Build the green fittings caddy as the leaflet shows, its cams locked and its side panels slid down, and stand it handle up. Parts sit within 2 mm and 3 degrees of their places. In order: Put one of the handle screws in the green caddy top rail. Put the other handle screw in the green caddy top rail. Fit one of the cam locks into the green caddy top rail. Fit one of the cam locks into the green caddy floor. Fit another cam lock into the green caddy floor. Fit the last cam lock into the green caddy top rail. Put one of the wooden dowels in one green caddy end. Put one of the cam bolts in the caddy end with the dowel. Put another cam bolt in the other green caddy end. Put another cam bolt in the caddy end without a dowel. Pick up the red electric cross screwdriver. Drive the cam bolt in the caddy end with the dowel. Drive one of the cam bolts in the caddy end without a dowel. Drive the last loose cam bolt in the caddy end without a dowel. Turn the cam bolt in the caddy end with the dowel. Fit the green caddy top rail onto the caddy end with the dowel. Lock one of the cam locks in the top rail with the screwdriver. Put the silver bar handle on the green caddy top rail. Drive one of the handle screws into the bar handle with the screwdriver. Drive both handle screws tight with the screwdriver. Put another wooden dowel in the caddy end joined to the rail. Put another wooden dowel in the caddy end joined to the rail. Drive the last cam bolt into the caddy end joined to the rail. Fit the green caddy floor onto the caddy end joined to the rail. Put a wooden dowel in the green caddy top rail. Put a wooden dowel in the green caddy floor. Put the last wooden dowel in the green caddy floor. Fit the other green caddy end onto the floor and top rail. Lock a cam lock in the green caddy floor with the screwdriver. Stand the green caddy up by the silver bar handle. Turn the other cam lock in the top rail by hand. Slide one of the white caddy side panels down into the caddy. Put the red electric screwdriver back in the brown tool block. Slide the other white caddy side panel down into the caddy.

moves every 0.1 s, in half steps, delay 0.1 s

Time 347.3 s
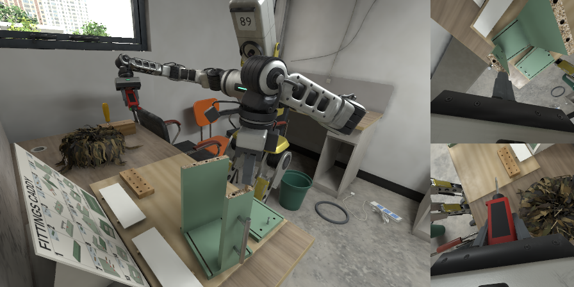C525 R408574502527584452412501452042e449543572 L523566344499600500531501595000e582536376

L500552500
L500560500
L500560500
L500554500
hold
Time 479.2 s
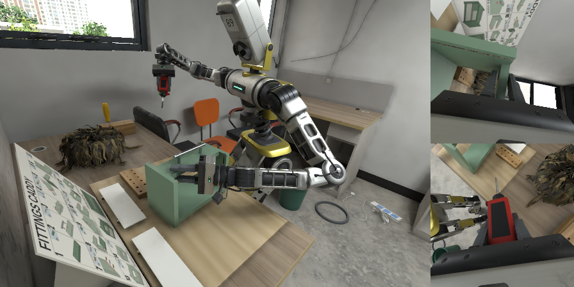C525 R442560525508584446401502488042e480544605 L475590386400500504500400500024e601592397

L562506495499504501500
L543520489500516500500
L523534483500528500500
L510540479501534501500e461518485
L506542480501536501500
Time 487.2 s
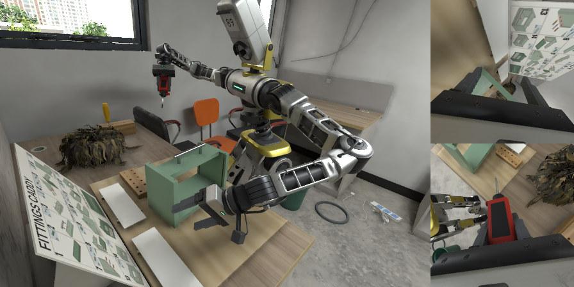C525 R442560525508584446401502488042e480543605 L487606356420559513440423479086e598563377

L493504482505486476500e469450480
L495502483502488479500e477494491
L494502489502490482500e483520497
L493504490503490483500e479534498
L492506486503486477500
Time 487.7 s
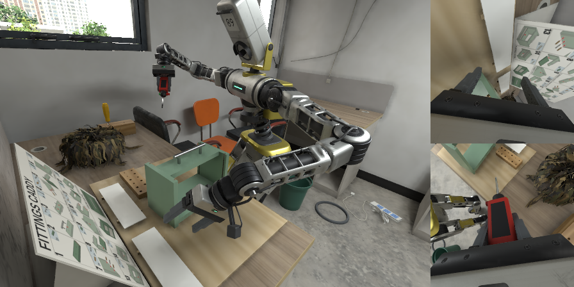C525 R442560525508584446401502488042e480543605 L485607352433574506429437469086e590553372

L487506481503484472500
L483506483503482469500
L483506486505482468500
L482506490505482468500
L482508493505482468500
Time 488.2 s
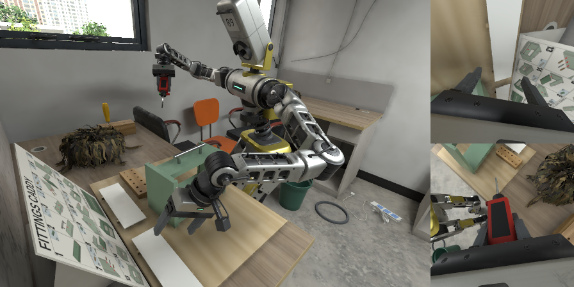C525 R442560525508584446401502488042e480543605 L481609347455589500420460455086e576566372

L479510496503482469500
L476510498503482469500
L475512500503482469500
L475512503503482469500
L475518503503482469500e412484519
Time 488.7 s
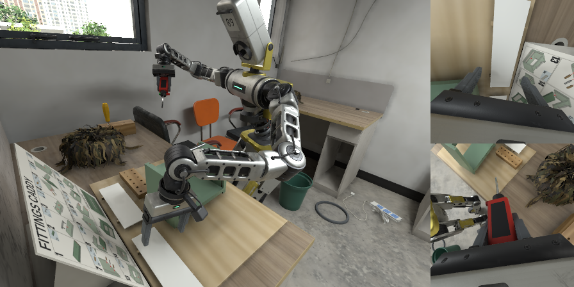C525 R442560525508584446401502488042e480543605 L475612347483599499421486440086e553569374

L477526503503484472500
L487536501502490484500
L496542501500498494500
L501530499
hold
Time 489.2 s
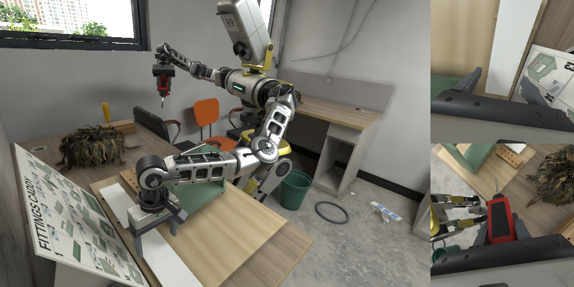C525 R442560525508584446401502488042e480544605 L471621347500600500426501433086e536568379

hold
hold
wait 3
L499520501
L497538500
L497542500
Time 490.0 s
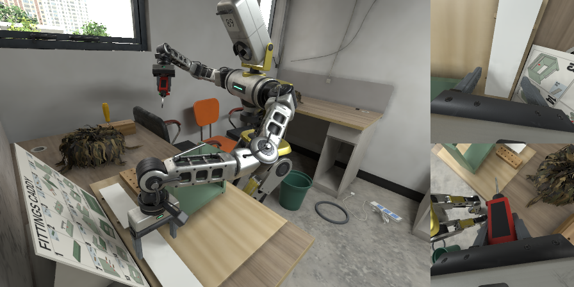C525 R442560525508584446401502488042e480544605 L471622347500600500426500433086e536569379

L500534500
L501520501
hold
hold
L500498500500498500460
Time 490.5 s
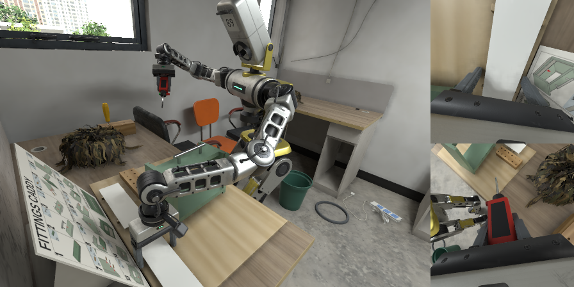C525 R442560525508584446401502488042e480544605 L471630347500600500426500433086e535571381

L500498500500498500460
L500500500500500500460
L500500500500500500490
L500500500500500500490
L500500500500500500490
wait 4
L500474500
L501448499
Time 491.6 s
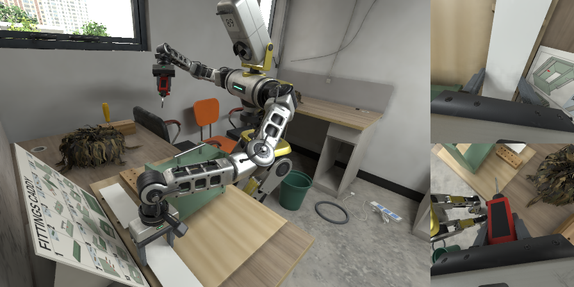C525 R442560525508584446401502488042e480544605 L471630347500600500427500432069e535571381

L506426494
L513416490
L517406483
L523402480
L524400482501504501500e513456482
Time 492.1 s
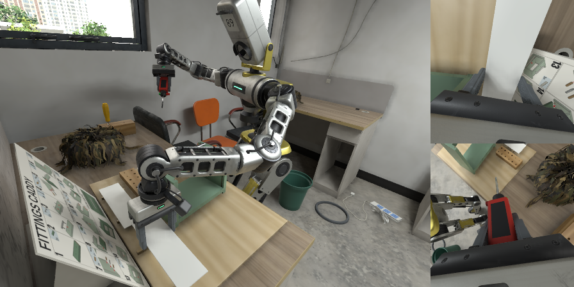C525 R442560525508584446401502488042e480544605 L473610345500600500427500432069e537565377

L523402489504510504500e514456483
L513422504508520509500
L503448520511528511500
L498468527511530511500
L494476531513530513500
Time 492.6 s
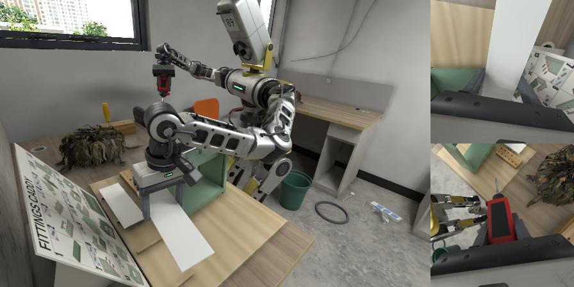C525 R442560525508584446401502488042e480543605 L477588345494600506418498443069e541556373

L493480532514530514500e511494494
L494482534514532514500e516490493
L497482537513530516500e520492492
L497484540514528517500e523494492
L497486542514528517500
